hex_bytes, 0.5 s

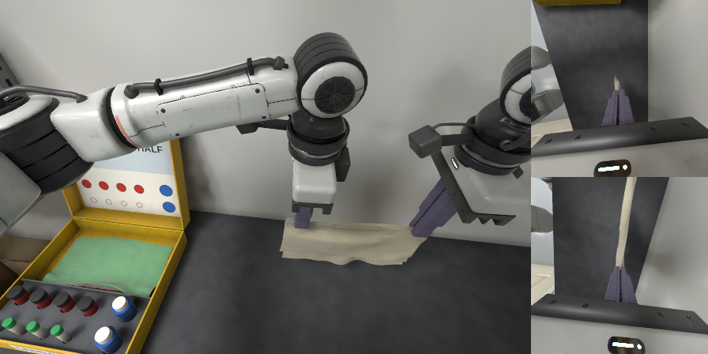R 259 346 267, 1 99 14, 9 -14 99, 2. L 62 346 284, 1 99 14, 9 -14 99, 2. Base. Head 3 41. Camera 557, 0 66 75, 100 0 0

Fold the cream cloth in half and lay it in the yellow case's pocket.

800800800800800800FFF800800800800800800FEB800800BB9800800
